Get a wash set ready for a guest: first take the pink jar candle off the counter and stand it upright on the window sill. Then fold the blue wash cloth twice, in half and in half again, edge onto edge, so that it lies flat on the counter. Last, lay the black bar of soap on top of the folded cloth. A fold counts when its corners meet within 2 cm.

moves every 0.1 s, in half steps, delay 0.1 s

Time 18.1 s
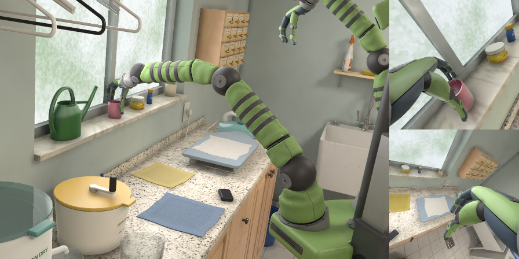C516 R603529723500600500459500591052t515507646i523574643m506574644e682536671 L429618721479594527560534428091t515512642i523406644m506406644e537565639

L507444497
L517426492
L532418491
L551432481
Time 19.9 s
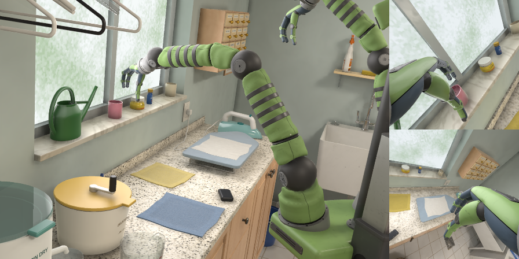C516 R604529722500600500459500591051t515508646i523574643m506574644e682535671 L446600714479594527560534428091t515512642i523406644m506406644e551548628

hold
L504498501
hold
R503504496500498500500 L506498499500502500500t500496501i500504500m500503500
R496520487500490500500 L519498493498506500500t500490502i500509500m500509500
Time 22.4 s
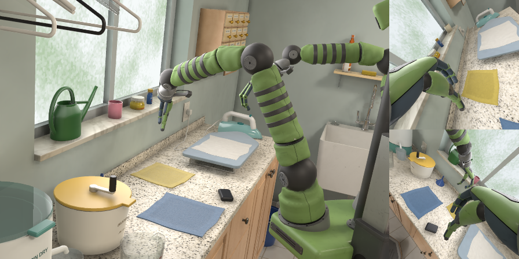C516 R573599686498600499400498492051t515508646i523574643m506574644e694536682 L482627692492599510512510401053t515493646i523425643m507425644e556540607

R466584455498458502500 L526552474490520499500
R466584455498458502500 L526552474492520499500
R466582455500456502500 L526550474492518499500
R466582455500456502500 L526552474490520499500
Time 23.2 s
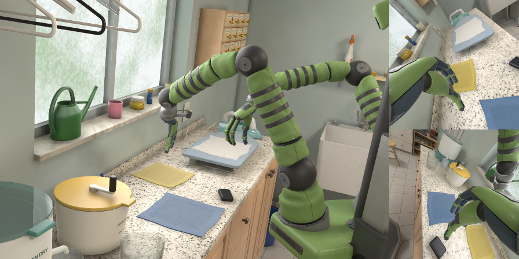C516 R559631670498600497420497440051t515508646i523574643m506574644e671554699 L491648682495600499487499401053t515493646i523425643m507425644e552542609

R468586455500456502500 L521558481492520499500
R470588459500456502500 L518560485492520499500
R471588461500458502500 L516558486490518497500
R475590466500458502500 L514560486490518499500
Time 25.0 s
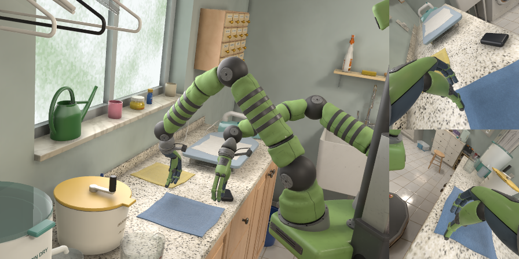C516 R546682655498600496463496407051t515508646i523574643m506574644e639594706 L496682676496599489463488408053t515493646i523425643m507425644e540554623

R500498500 L500498500
hold
hold
hold
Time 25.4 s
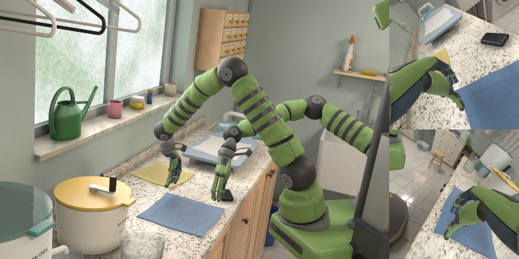C516 R546682655498600496463496407051t515508646i523574643m506574644e639594706 L496682676496599489463488408053t515493646i523425643m507425644e540554623

R504500499 L502500498
R504516499 L502514500
R504534501 L502532500
R502548500 L500546500
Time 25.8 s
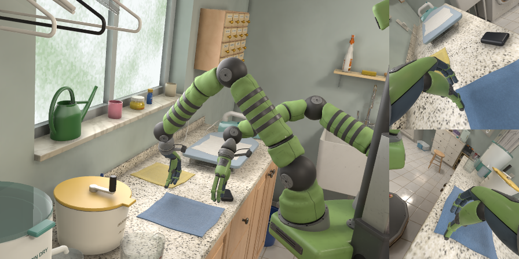C516 R546683655498600496463495407051t515508646i523574643m506574644e639594706 L496684676496599489463488408053t515493646i523425643m507425644e539555624

R502550500 L500548500
R502542498 L500538500500502502500
R504528499 L504526501
R504514499 L502512498
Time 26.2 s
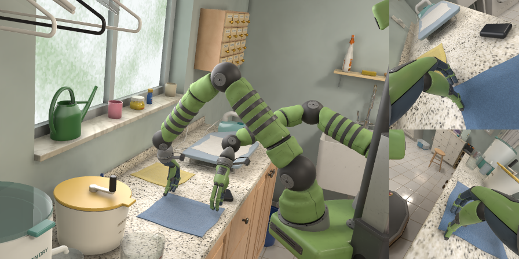C516 R546692655498600496463496407051t515508646i523574643m506574644e637599707 L496692676495599489463488408053t515493646i523425643m507425644e535560626

hold
hold
hold
Rt500503500i500498500m500497500 Lt500498500i500502500m500503500
Rt500505500i500496500m500495500 Lt500496500i500504500m500505500
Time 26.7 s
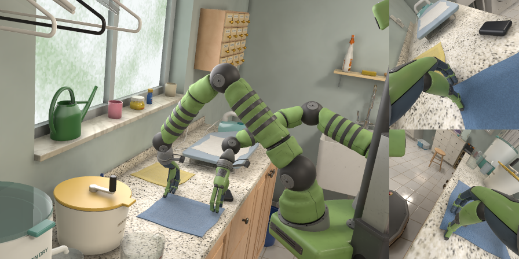C516 R546694655498600496463496407051t515508646i523574643m506574644e637600707 L496693676495599489462488408053t515493646i523425643m507425644e534561627

Rt500505500i500496500m500495500 Lt500496500
R502498498t499505500i500496500m500495500 Lt500495500i500504500m500505500
R502500498t499505500i500496500m500495500 Lt500495500i500504500m500505500
R502504498t500505500i500496500m500495500 Lt500495500i500504500m500505500
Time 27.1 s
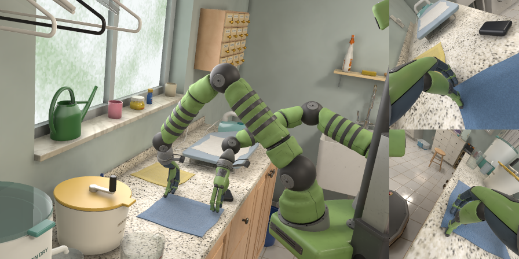C516 R546693655498600496463496407037t515516646i523569643m506567644e637600707 L496693676495599489462488408041t515487646i523431643m507432644e534561627

R502506498t500505500i500496500m500495500 L502500498t500495500i500504500m500505500
R502506498t500505500i500496500m500495500 L502504498t500495500i500504500m500505500
R502506498t500505500i500496500m500495500 L502506498t500495500i500504500m500505500
Rt500505500i500496500m500495500 L502506498t500495500i500504500m500505500
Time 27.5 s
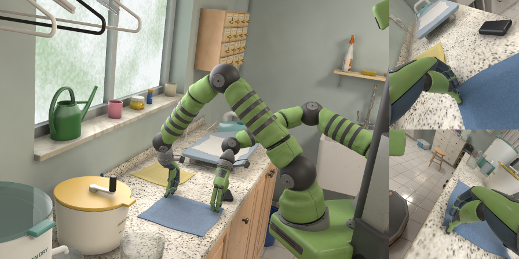C516 R546694655498600496463495407027t515521647i523564643m506562644e636601707 L496694676495599489462488408029t515481647i523436643m507438644e534561627

R504504501t500505500i500496500m500495500 Lt500495500i500504501m500505500
Rt500505500i500496501m500495500 Lt500495500i500504501m500505500
Rt500505500i500496501m500495500 Lt499500500i500504500m500505500
Rt500505500i500496500m500495500 Lt500501500i500505500m500505500
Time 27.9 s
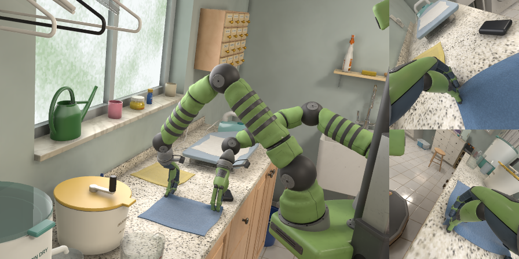C516 R546694655498600496463495407018t515524646i523559644m506556644e636601707 L496694676495599489462488408021t515478647i523441644m507444644e534561627

Rt500505500i500495500m500495500 Li500505500m500506500
Rt500505500i500495500m500495500 L502502498i500505500m500506499
Ri500495500m500495500 Li500505500m499506499
Rt501504500i500495500m500495500 Li500505500m499506499
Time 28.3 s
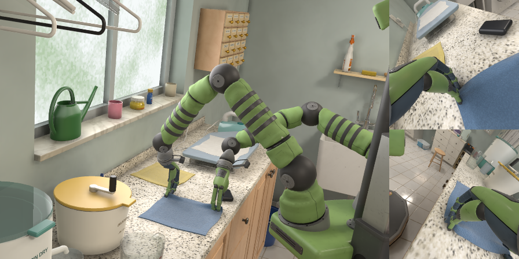C516 R546694655498600496463495407007t514529646i523552644m506550644e636601707 L496694676495599489462488408015t515479647i523448644m506451644e534561627

R504504501t501504499i500495500m500495500 Li500505500m500506500
Ri500495500m500500499 Li500505500m500506500
R504504501t500503500i500498499m500498499 Li500505500m500505499
Rt501510500i499494497m500496498 Li500505500m500504499
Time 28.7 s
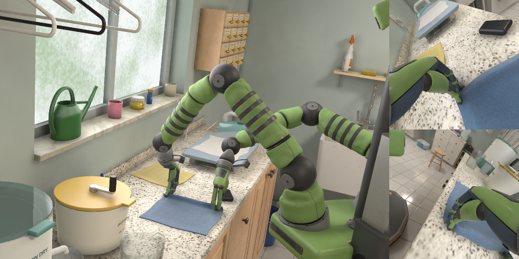C516 R546694655498600496463495407005t515529646i523549644m506549644e636601707 L496694676495599489462487408010t515480647i523454644m506456645e534561627

Rt501516499i498490495m500493497 Li500502500m500502499
Rt501519499i497489495m499493497 Lt500492500i499503498m500504498
Rm499493497 L503504496t500485500i498506496m499506497
Lt500480500i497509495m499507496
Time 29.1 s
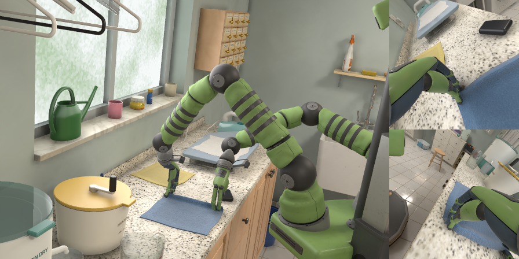C516 R546694655498600496463495407003t514530646i523549644m506548644e636601707 L496694676495599489462487408006t516479647i523457643m506457644e534561627

L502502498
Lm500507496
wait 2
R501492494 L501490494
R500476488 L498476486502498500500
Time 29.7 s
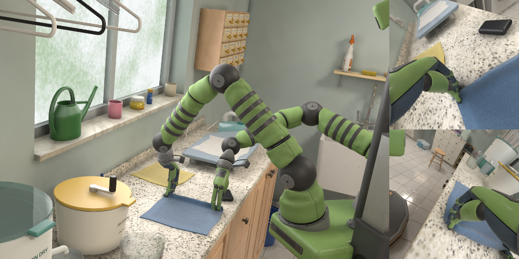C516 R546694655498600496463495407003t514530646i522549644m506549644e636601707 L496694676495599488462487408005t515477647i522458643m507458644e534561627

R496456475500498500500 L494454475
R493440467 L489438464500496500500
R488432458500496500500 L486430456
R485432451 L483432449500496500500
